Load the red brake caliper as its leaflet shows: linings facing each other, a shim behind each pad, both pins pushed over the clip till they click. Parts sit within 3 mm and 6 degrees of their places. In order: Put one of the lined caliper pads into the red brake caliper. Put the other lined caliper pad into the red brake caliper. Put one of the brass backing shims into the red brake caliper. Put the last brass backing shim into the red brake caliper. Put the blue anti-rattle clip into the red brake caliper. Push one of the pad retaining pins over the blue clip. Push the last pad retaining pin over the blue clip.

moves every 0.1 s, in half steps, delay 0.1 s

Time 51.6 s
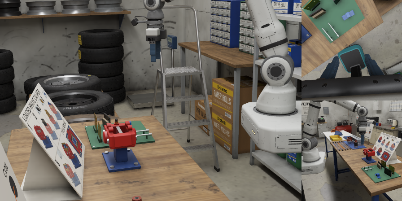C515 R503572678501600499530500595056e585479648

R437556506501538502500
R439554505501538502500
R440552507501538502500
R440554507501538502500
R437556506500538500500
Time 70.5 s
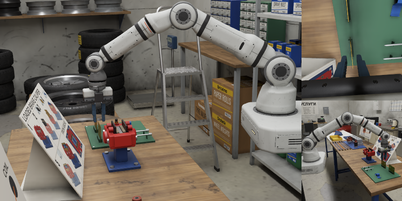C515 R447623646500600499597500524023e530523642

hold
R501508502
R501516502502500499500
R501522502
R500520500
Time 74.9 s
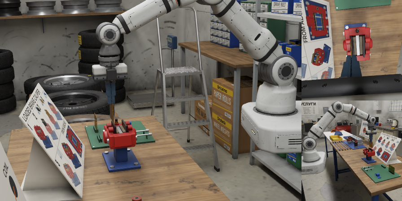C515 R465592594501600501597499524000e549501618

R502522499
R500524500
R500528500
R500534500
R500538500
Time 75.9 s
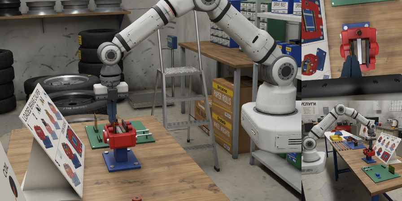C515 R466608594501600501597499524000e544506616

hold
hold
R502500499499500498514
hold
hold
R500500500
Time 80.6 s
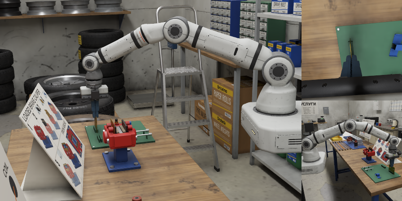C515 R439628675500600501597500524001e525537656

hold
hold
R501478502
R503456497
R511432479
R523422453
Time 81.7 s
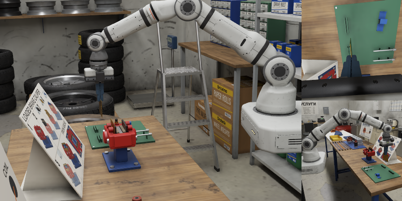C515 R449604655500600501597500524000e535516647

R544446406
R545450404
R547452401
R549456401
R549460401498500499500
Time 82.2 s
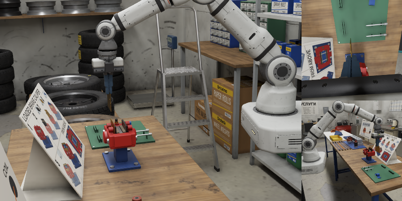C515 R461591630500600501597500524000e547501635

R548466399
R548474397
R548490397
R545506404499500498500
R532526432
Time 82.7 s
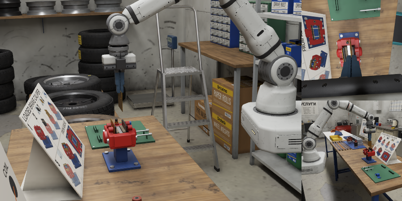C515 R474585604500600501597500525000e557493624

R516536465
R505528488
hold
hold
hold
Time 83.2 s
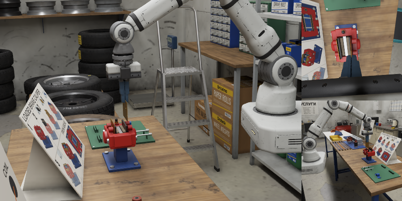C515 R477591597501600500597499524000e557493620

R500506500
R500514500
R502520499
R500520500
R500524500
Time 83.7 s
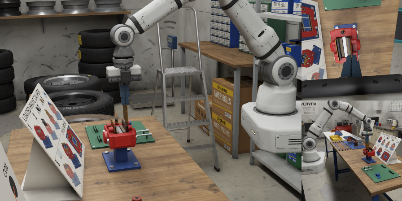C515 R477594597501600500597499524000e557494619

R500530500
R502536499
R500538500
R500538500
R500538500
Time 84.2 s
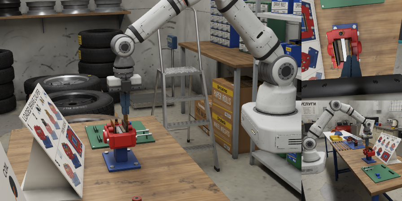C515 R477603597501600500597499524000e554496619

R502532499
R500522500
hold
hold
hold
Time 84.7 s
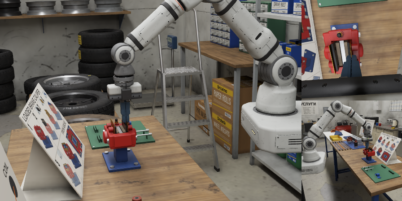C515 R477609597501600500597499525000e551499618

R502500499500500500514
hold
hold
hold
hold
hold
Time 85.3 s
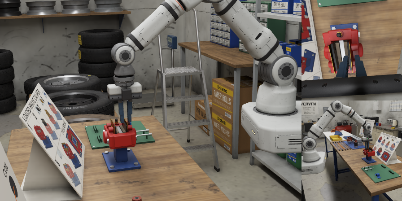C515 R477609597501600500597499525015e551499618

R501480502
R500462508500498500522
R499454537500488500500
R498462573500478500500
R497486600500470500500
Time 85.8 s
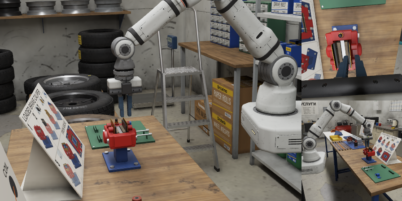C515 R477603600501600500596499528016e553496620

R497510608500464500500
R495526609500456500500
R495532607502448501500
R497538606502440501500
R498540604502434501500
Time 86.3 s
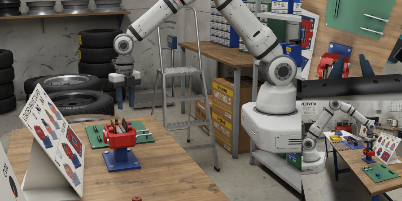C515 R476605626500600500580500559037e553495632

R498542604502432499500
R498544604502432499500
R496546602500434500500
R497548600500438500500
R497550600502446501500
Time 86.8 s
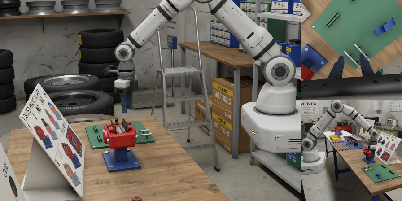C515 R475616653500600500533500594037e547501645

R497552600502454501500
R498554596502464499500
R496554590500472500500
R499546568500480500500
R499534546501488502500
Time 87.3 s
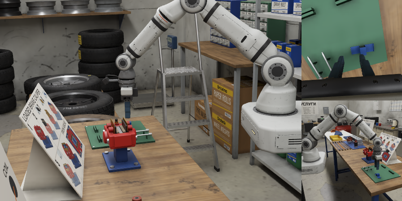C515 R473630678500600499495501600037e541511659

R499518521502494501500
hold
hold
hold
hold
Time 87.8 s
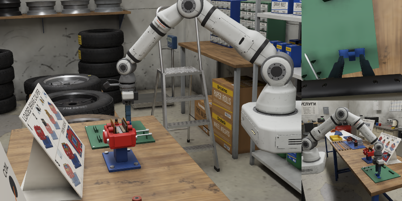C515 R473635684500600500489500599037e539515662

hold
R501512502
R501524502
R501530502
R500528500
R500516500
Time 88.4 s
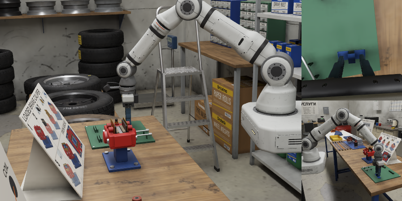C515 R473639684500600500489500599037e538517663

R500506500
hold
hold
R500500500500500500464
hold
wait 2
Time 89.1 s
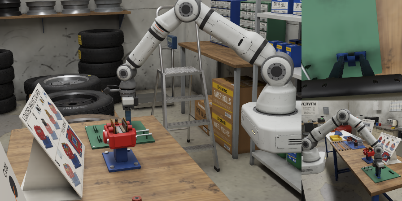C515 R473641684500600500489500599031e537518663

hold
hold
hold
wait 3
R501480496
R501458487
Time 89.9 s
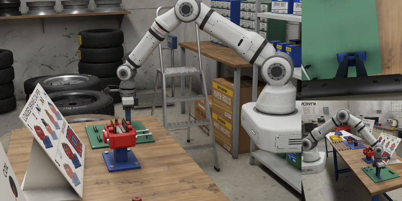C515 R473641684500600500489500599016e537518663

R500434461500498500500
R499426434
R496424414499496498500
R496430406499496498500
R495436402500496500500
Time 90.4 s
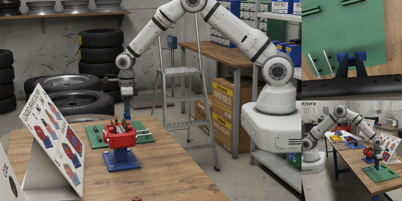C515 R473626672500600500488500599016e542508655

R498440397498496501500
R498442397498494499500
R498444397499494498500
R496448396499494498500
R497450391500492500500
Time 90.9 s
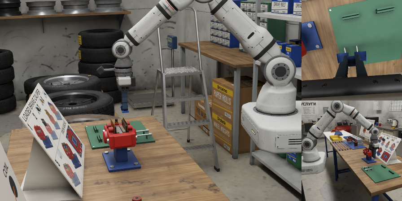C515 R472610646501600500483500599016e549499641

R497454391498492501500
R497458391498494501500
R496464389
R496472387500496500500
R498486387499496498500
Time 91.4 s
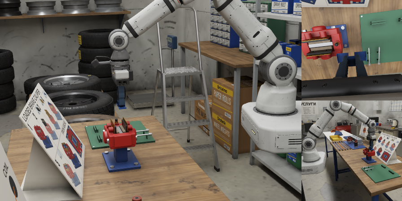C515 R472599618500600500478500598016e552496628

R497502393
R499524424498498501500
R500534459
R501526487
hold
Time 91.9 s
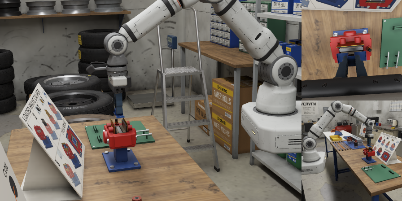C515 R471601596501600500476500597016e550500618

R500500500500500500500
hold
R500502500
R499514502
R499526502
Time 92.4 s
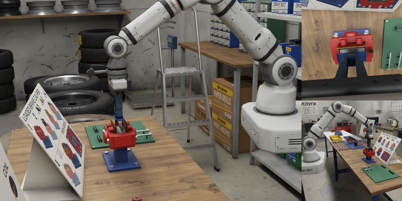C515 R471603596501600500476500597016e550500618

R501536502
R501540502
R501534502
R500522500
R502510499
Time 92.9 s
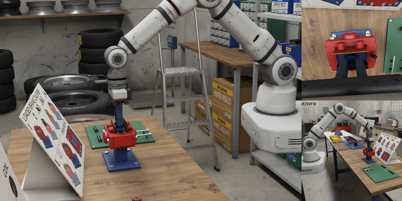C515 R471611596501600500476500597016e546503617

R502504499
hold
hold
R500500500499500498511
hold
hold
